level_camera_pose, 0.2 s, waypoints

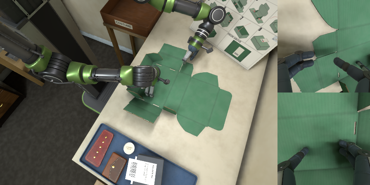R 25 686 300, 9 99 -6, -42 -1 -91, 81, tips 0 -49 146, 12 48 147, -12 49 146. L 210 674 443, -21 94 -25, -62 -33 -71, 45, tips 0 32 130, 12 -30 130, -12 -30 131. Base. Camera 706, -8 93 37, 100 9 0
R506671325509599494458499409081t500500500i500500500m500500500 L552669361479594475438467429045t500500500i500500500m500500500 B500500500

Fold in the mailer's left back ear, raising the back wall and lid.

R506676325510599495458500409066t500498501m500489502 L553669361479594475438467428045m500501500
